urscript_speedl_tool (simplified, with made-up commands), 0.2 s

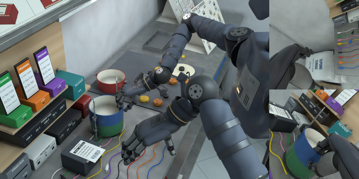R -34 867 1129, -39 92 -9, -89 -40 -23, 8, tips 15 33 124, 20 58 125, 4 55 125, -13 59 122, -27 69 109. L 49 598 597, 0 100 0, 100 0 9, 96, tips 15 12 123, 21 -106 124, 4 -106 125, -13 -107 122, -28 -104 102. Base. Camera 973, 1 56 83, 100 -2 0

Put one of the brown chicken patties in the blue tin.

right: speedl(in_tool([0.000, 0.000, 0.000, 0.00, 0.00, 0.00]), a=5)
right: rq_move(189)
right: set_thumb([0.000, -0.008, 0.000])
right: set_index([0.003, 0.018, 0.000])
right: set_middle([0.000, 0.025, 0.000])
right: set_ring([0.000, 0.017, 0.000])
right: set_little([0.000, -0.001, 0.000])
left: speedl(in_tool([0.000, 0.000, 0.000, 0.00, 0.00, 0.00]), a=5)
left: rq_move(0)
left: set_thumb([0.000, 0.000, 0.000])
left: set_index([0.000, 0.000, 0.000])
left: set_middle([0.000, 0.000, 0.000])
left: set_ring([0.000, 0.000, 0.000])
left: set_little([0.000, 0.000, 0.000])
set_base([0.000, 0.000, 0.00])
